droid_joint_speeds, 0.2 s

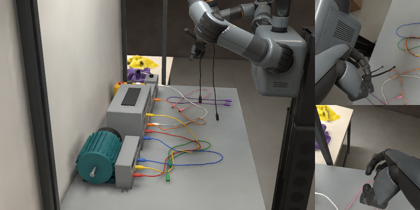R joints 103 121 -114 123 -115 82 -42, 409 -473 202, 36 5 -93, -29 -94 -17, 10, tips 17 28 107, 26 65 109, 6 44 75, -13 40 66. L joints 108 45 -64 98 -51 105 53, 343 -39 442, 32 -32 -89, 80 -42 43, 0, tips 18 -37 109, 24 -49 109, 6 -45 63, -14 -43 57. Torso joints 728. Base. Camera 388 1640 847, 9 -91 -40, -99 -11 1

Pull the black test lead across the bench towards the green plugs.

[0.00, 0.00, 0.00, 0.00, 0.00, 0.00, 0.00, 0.90, 0.000, 0.000, 0.000, 0.000, 0.000, 0.000, 0.000, 0.000, 0.000, 0.000, 0.000, 0.000, 0.00, 0.00, 0.00, 0.00, 0.00, 0.00, 0.00, 1.00, 0.000, 0.000, 0.000, 0.000, 0.000, 0.000, 0.000, 0.000, 0.000, 0.000, 0.000, 0.000, 0.000, 0.000, 0.000, 0.00]
